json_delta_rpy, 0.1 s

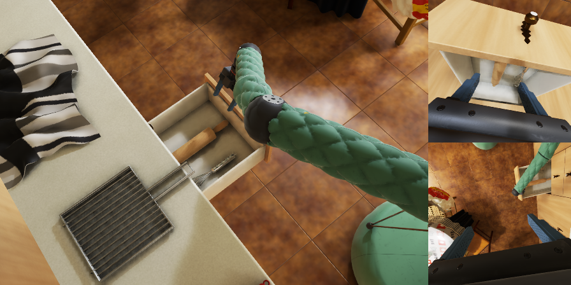R 895 26 1022, 0 0 -100, 0 100 0, 110. L 917 315 187, -3 60 -80, -100 0 4, 78. Camera 295 730 1485, 36 -20 -91, -61 -79 -6

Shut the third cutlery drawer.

{"right": {"position": {"x": -0.3, "y": -0.4, "z": 0.2}}, "left": {"position": {"x": 1.5, "y": -22.3, "z": 0.7}, "rotation": {"roll": 1.9, "pitch": -0.3, "yaw": 0.0}}}
